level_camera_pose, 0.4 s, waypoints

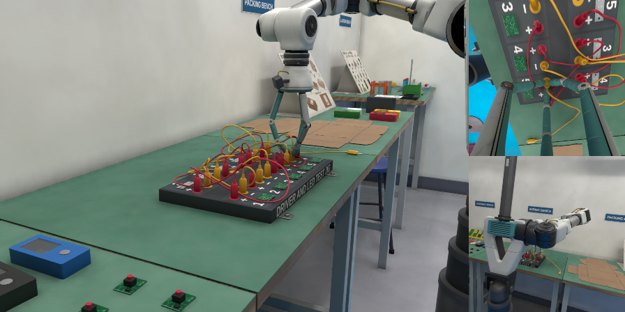R 143 250 1036, 0 100 -1, -41 0 91, 7, tips 0 -9 199, 8 5 199, -9 5 199. Base. Camera 1102, 0 25 97, 100 -1 0
R536562509500600499459500591007t500500500i500500500m500500500 B500500500

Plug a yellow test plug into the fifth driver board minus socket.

R536561509500600499459500591022t500491500i508504501m493505500
